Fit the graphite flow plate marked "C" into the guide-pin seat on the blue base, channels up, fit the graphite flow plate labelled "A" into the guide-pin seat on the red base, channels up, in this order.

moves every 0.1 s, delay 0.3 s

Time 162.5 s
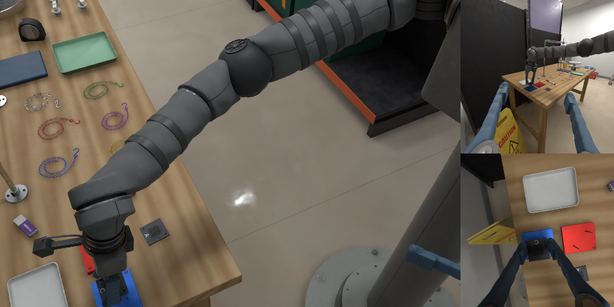C550 R442702337484598492456500590046e506628407 L561652316405508531532516594124e694686319

R499502501
R499504501500501500500
R499505501
R500504501
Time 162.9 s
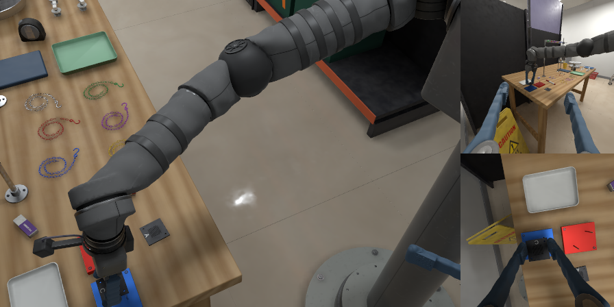C550 R442702337484598492456500590046e506628407 L561652316405508531532516594124e694686319

R500503501
hold
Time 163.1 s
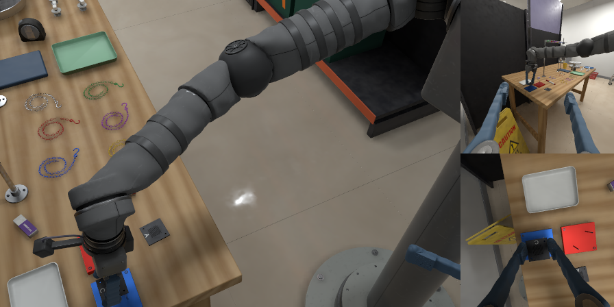C550 R442703337484598492456500590046e506628406 L561652316405508531532516594124e694686319

hold
hold
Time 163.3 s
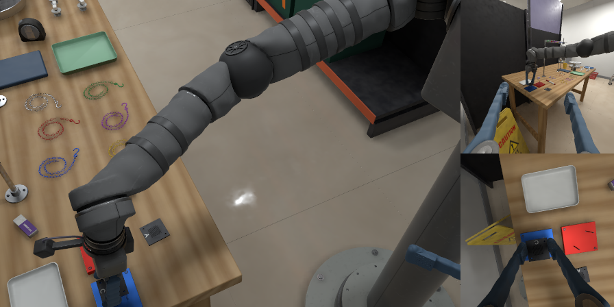C550 R442703337484598492456500590046e506629406 L561652316405508531532516594124e694686319

hold
R500502500
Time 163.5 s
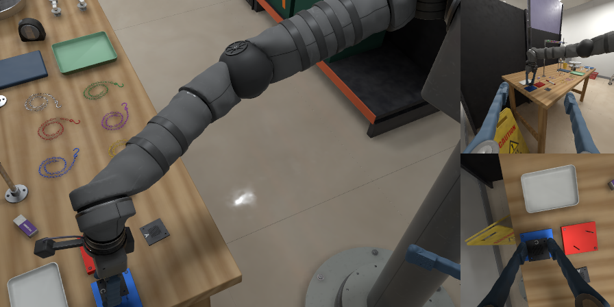C550 R442704338484598492456500590046e506629406 L561652316405508531532516594124e694686319

R500504500
R500505500
R500505500
R500507500
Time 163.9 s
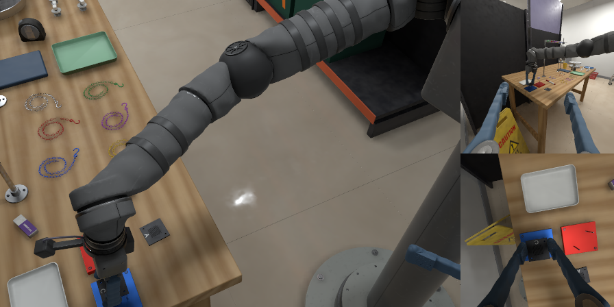C550 R442704338484598492456500590046e506629406 L561652316405508531532516594124e694686319

R500509500
R500512500
